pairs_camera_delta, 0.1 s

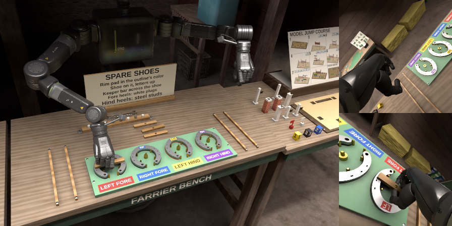R -254 217 1183, -9 80 59, 41 57 -71, 7, tips 18 30 107, 18 61 109, 7 44 72, -10 40 63, -21 39 57. L 303 -134 1276, -8 81 58, -7 -59 80, 19, tips 17 -23 107, 17 -71 108, 6 -44 74, -10 -40 66, -22 -39 59. Base. Camera 920, 7 -81 -59

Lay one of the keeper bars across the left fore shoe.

R: position x=+0 y=-1 z=+0 grip=+2 thumb thumb_x=+0 thumb_y=-2 thumb_z=+0 index index_x=+0 index_y=+2 index_z=-1 middle middle_x=+0 middle_y=+0 middle_z=-1 ring ring_x=+0 ring_y=+0 ring_z=+0 little little_x=+0 little_y=+0 little_z=-1 | L: position x=+0 y=+0 z=+0 rotation rx=+0.0 ry=+0.0 rz=-0.1 thumb thumb_x=+0 thumb_y=+1 thumb_z=+1 index index_x=+0 index_y=+0 index_z=+0 middle middle_x=+0 middle_y=+0 middle_z=+0 ring ring_x=+0 ring_y=+0 ring_z=-1 little little_x=+0 little_y=+0 little_z=+0 | base forward=+0 left=+0 turn_left=+0.0
